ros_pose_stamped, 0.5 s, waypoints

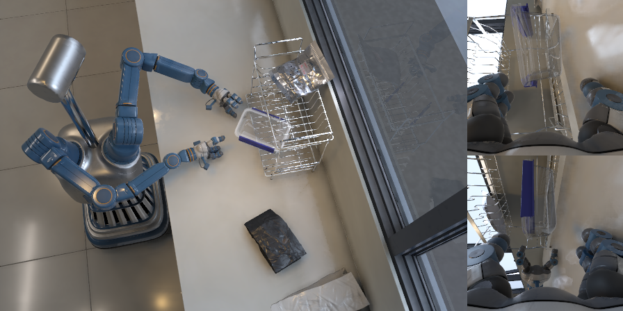R 123 544 75, -20 97 -11, 2 -11 -99, 96, tips 0 -60 116, 15 58 117, -15 58 117. L -45 650 76, 78 61 -11, -8 -6 -99, 96, tips 0 60 116, 15 -59 117, -15 -59 117. Camera 932 378 1870, -38 11 -92, 21 98 3
right_pose: {position: {x: 0.1226, y: 0.5436, z: 0.0748}, orientation: {x: -0.741, y: -0.075, z: 0.067, w: 0.664}}
right_gripper: {position: 0.0957}
right_thumb: {thumb_x: 0.0000, thumb_y: -0.0600, thumb_z: 0.1159}
right_index: {index_x: 0.0153, index_y: 0.0584, index_z: 0.1174}
right_middle: {middle_x: -0.0153, middle_y: 0.0584, middle_z: 0.1174}
left_pose: {position: {x: -0.0450, y: 0.6502, z: 0.0764}, orientation: {x: -0.668, y: 0.327, z: -0.293, w: 0.601}}
left_gripper: {position: 0.0963}
left_thumb: {thumb_x: 0.0000, thumb_y: 0.0602, thumb_z: 0.1157}
left_index: {index_x: 0.0152, index_y: -0.0587, index_z: 0.1171}
left_middle: {middle_x: -0.0152, middle_y: -0.0587, middle_z: 0.1171}

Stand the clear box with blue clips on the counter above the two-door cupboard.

right_pose: {position: {x: 0.0914, y: 0.6546, z: 0.0768}, orientation: {x: -0.739, y: -0.076, z: 0.070, w: 0.666}}
right_gripper: {position: 0.0956}
right_thumb: {thumb_x: 0.0000, thumb_y: -0.0597, thumb_z: 0.1162}
right_index: {index_x: 0.0153, index_y: 0.0586, index_z: 0.1174}
right_middle: {middle_x: -0.0153, middle_y: 0.0586, middle_z: 0.1174}
left_pose: {position: {x: 0.0242, y: 0.6985, z: 0.0783}, orientation: {x: -0.668, y: 0.328, z: -0.293, w: 0.601}}
left_gripper: {position: 0.0964}
left_thumb: {thumb_x: 0.0000, thumb_y: 0.0603, thumb_z: 0.1156}
left_index: {index_x: 0.0152, index_y: -0.0587, index_z: 0.1170}
left_middle: {middle_x: -0.0152, middle_y: -0.0587, middle_z: 0.1170}
